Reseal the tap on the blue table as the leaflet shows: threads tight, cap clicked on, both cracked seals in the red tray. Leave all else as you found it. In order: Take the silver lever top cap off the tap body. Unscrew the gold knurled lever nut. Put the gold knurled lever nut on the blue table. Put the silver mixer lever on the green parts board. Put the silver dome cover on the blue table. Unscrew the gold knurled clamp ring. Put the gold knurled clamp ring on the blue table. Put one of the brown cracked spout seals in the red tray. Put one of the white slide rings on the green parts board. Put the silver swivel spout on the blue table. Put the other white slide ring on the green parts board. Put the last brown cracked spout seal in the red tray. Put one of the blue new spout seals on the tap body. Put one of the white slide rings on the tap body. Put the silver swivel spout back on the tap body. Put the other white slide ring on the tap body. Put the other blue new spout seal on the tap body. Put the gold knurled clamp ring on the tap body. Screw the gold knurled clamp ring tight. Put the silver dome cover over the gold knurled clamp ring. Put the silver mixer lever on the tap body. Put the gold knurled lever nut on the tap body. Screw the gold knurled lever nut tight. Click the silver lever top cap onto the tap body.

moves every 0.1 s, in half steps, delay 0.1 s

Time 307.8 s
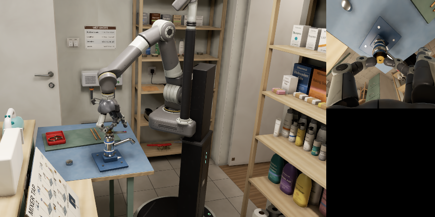C520 R434664623502600503558497581016t500479658i530607671m500518661r470600675e499539668

R500500500500516500500
hold
hold
R500500500500500500500t500506497m500490495
R500500500500504500500t500502499i500501500m500497498
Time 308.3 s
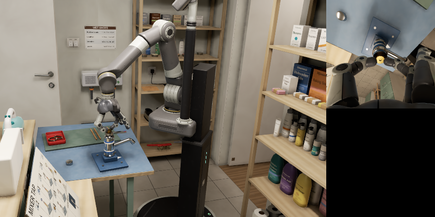C520 R434664623502600502570497572016t500479658i530607671m500518661r470600675e500539668

Rt500499500m500501500
R500500500500496500500t500497500m500502500
R500500500500458500500t500496500m500504500
R500500500500418500500i500505497m500505500r500507496
